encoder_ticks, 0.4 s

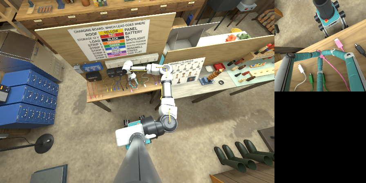R joints 91 25 -105 91 110 -94 32, 488 -111 57, -44 -15 -89, 75 49 -45, 6, tips 0 -6 197, 10 5 198, -10 5 198. Torso joints 424. Base. Camera 42 -18 1044, 36 -9 -93, -24 -97 0
3089,2329,848,3080,3303,975,2416,6,0,-6,197,10,5,198,-10,5,198,424,0,0,2048

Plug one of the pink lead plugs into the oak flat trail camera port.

3135,2505,857,3317,3062,1066,1927,13,0,-5,197,-17,0,186,17,1,187,425,0,0,2048
